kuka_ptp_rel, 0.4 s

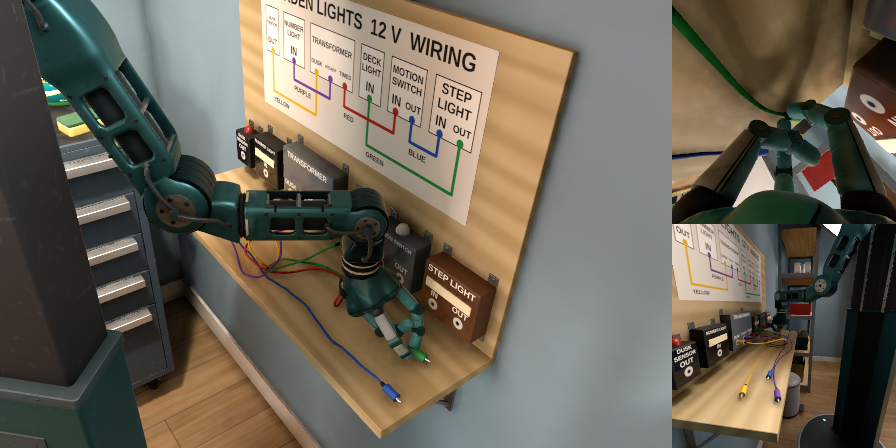R joints 77 18 71 0 -90 34, 134 -478 12, -23 -60 -77, -27 -72 64, 21, tips 0 29 104, 12 7 149, -12 7 150. Torso joints 831. Base. Camera -538 -442 690, 82 11 -56, 15 -99 3

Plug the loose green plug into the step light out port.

PTP_REL {A1 6.58, A2 -2.81, A3 9.25, A4 -0.04, A5 -6.41, A6 -31.98}
GRIP(6.2)
